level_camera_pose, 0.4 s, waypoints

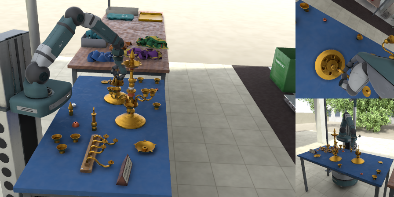R -174 763 1925, -55 81 23, 77 59 -26, 0, tips 17 37 105, 19 54 108, 7 45 63. Base. Camera 931, 2 42 91, 100 -4 0
R456691731445581523577559474000t500500500i500500500m500500500 B500500500

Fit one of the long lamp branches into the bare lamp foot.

R456693730445581522577559475000t504511495i504484487
